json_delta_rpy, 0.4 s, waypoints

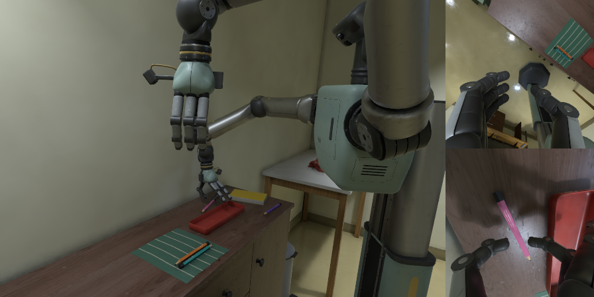R 503 -447 837, -15 8 -99, -83 52 17, 28, tips 0 -26 129, 23 102 129, 0 20 130, -23 102 129. L 475 287 1255, 0 0 -100, 0 -100 0, 36, tips 0 28 145, 23 -26 147, 0 -26 147, -23 -26 147. Base. Camera 384 850 1359, 5 -98 -21, -100 -7 5

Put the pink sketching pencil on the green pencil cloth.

{"right": {"position": {"x": -0.1, "y": 0.1, "z": -4.2}, "rotation": {"roll": 0.0, "pitch": -0.1, "yaw": 0.0}, "grip": 0.19, "thumb": {"thumb_x": 0.0, "thumb_y": 3.8, "thumb_z": 0.5}, "index": {"index_x": 0.0, "index_y": 0.9, "index_z": 0.1}, "middle": {"middle_x": 0.0, "middle_y": 0.6, "middle_z": -0.1}, "ring": {"ring_x": 0.0, "ring_y": 0.9, "ring_z": 0.1}}, "left": {"position": {"x": -0.1, "y": 0.2, "z": 0.0}, "rotation": {"roll": 0.0, "pitch": -0.1, "yaw": 0.0}, "thumb": {"thumb_x": 0.0, "thumb_y": 0.4, "thumb_z": 0.1}, "index": {"index_x": 0.0, "index_y": -0.4, "index_z": 0.1}, "middle": {"middle_x": 0.0, "middle_y": -0.4, "middle_z": 0.1}, "ring": {"ring_x": 0.0, "ring_y": -0.4, "ring_z": 0.1}}, "base": {"forward": -0.2, "left": 0.0, "turn_left": 0.0}}
